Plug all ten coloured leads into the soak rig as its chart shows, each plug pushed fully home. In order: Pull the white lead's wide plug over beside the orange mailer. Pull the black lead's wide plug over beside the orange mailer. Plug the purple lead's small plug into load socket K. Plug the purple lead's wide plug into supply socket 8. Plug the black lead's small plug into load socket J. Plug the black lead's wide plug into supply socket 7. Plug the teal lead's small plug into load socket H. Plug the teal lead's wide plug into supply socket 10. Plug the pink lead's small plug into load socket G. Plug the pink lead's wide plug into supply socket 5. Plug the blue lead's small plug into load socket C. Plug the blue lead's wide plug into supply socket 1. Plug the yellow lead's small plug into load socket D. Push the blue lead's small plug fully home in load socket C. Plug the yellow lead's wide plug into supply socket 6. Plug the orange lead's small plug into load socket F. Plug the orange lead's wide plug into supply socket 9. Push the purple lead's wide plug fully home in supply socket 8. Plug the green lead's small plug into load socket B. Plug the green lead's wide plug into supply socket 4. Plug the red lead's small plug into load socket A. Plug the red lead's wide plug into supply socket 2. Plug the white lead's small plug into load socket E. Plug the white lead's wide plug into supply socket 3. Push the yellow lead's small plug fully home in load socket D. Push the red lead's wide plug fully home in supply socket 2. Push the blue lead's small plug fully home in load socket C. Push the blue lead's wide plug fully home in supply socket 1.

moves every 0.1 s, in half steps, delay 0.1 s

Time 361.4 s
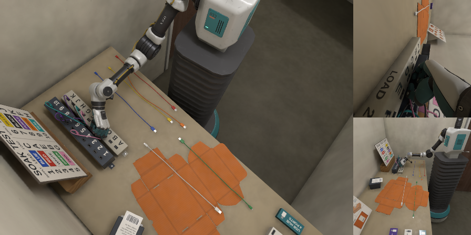C566 R432797353447565445572500431004t518533606i518561608m507543574r490540566l479539560e493746450

R518482515
R532466532
R543450546
R550438555
R550436553
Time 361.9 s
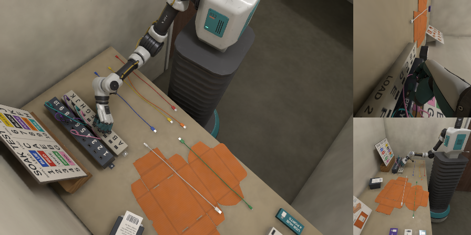C566 R437791359447565445572501431004t518533606i518561608m507543574r490540566l479539560e496749457

R535454535
hold
hold
hold
hold
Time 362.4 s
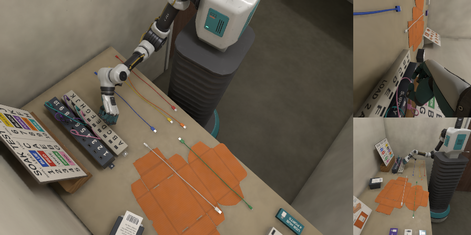C566 R443784365447565445572501431004t518533606i518561608m507543574r490540566l479539560e500752467

R502496501
hold
R506484505t500501499i500498499
R516466514t500503498i501496498m500500498r500500498l500501498
R521450521t500501499i500499499m499500500r499500500l501500500
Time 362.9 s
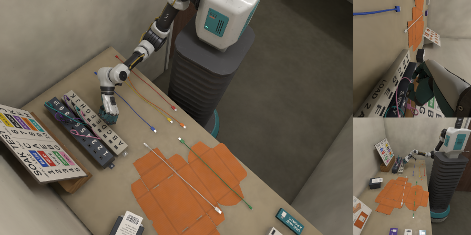C566 R443782365447565445572500431004t518533606i518560608m507543574r490540566l479539560e500752468

R526446525t500500501i500501501m500500501r500500501
R520456520l500500501
R513474510t500499501
hold
hold
